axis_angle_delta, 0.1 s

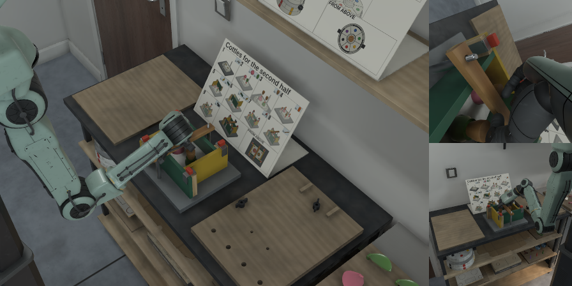R 549 -41 125, 49 -10 -87, 20 98 0, 19, tips 22 29 128, 23 83 130, 8 52 89, -13 49 79. Camera -315 -942 1434, 51 46 -73, 67 -75 0

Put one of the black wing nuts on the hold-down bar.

position: 0.0 0.0 1.8; gripper: 1.9; thumb: 0.0 0.0 0.0; index: 0.0 -0.1 0.0; middle: 0.0 0.0 0.0; ring: 0.0 0.0 0.0
